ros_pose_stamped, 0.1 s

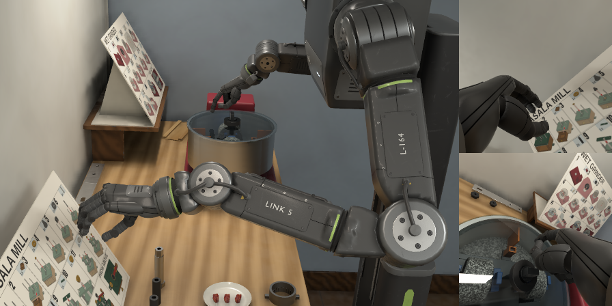R 261 -440 237, -1 -1 -100, 87 -49 0, 0, tips 27 66 80, 24 92 102, 4 33 54, -8 31 49, -19 31 47. L 500 310 304, 58 0 -82, -82 0 -58, 22, tips 12 -22 104, 18 -57 106, 3 -57 106, -11 -58 102, -23 -59 92. Base. Camera 339 1106 795, -5 -91 -40, -100 3 5
right_pose: {position: {x: 0.2606, y: -0.4404, z: 0.2368}, orientation: {x: 0.864, y: 0.503, z: -0.007, w: 0.002}}
right_gripper: {position: 0.0000}
right_thumb: {thumb_x: 0.0274, thumb_y: 0.0657, thumb_z: 0.0797}
right_index: {index_x: 0.0241, index_y: 0.0924, index_z: 0.1020}
right_middle: {middle_x: 0.0041, middle_y: 0.0333, middle_z: 0.0541}
right_ring: {ring_x: -0.0082, ring_y: 0.0313, ring_z: 0.0492}
right_little: {little_x: -0.0185, little_y: 0.0307, little_z: 0.0473}
left_pose: {position: {x: 0.5001, y: 0.3097, z: 0.3039}, orientation: {x: -0.674, y: 0.674, z: -0.212, w: 0.215}}
left_gripper: {position: 0.0224}
left_thumb: {thumb_x: 0.0125, thumb_y: -0.0218, thumb_z: 0.1042}
left_index: {index_x: 0.0182, index_y: -0.0566, index_z: 0.1056}
left_middle: {middle_x: 0.0028, middle_y: -0.0572, middle_z: 0.1056}
left_ring: {ring_x: -0.0107, ring_y: -0.0576, ring_z: 0.1025}
left_little: {little_x: -0.0229, little_y: -0.0591, little_z: 0.0919}
base: {forward: 0.0000, left: 0.0000, turn_left: 0.000}

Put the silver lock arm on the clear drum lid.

right_pose: {position: {x: 0.2763, y: -0.4333, z: 0.2390}, orientation: {x: 0.854, y: 0.520, z: 0.003, w: 0.007}}
right_thumb: {thumb_x: 0.0273, thumb_y: 0.0654, thumb_z: 0.0798}
right_index: {index_x: 0.0241, index_y: 0.0934, index_z: 0.1019}
right_middle: {middle_x: 0.0041, middle_y: 0.0333, middle_z: 0.0539}
right_ring: {ring_x: -0.0082, ring_y: 0.0313, ring_z: 0.0498}
right_little: {little_x: -0.0183, little_y: 0.0306, little_z: 0.0465}
left_pose: {position: {x: 0.5002, y: 0.3098, z: 0.3038}, orientation: {x: -0.674, y: 0.674, z: -0.212, w: 0.214}}
left_index: {index_x: 0.0181, index_y: -0.0563, index_z: 0.1055}
left_middle: {middle_x: 0.0029, middle_y: -0.0569, middle_z: 0.1055}
left_little: {little_x: -0.0235, little_y: -0.0592, little_z: 0.0919}
base: {forward: -0.0001, left: 0.0001, turn_left: 0.000}
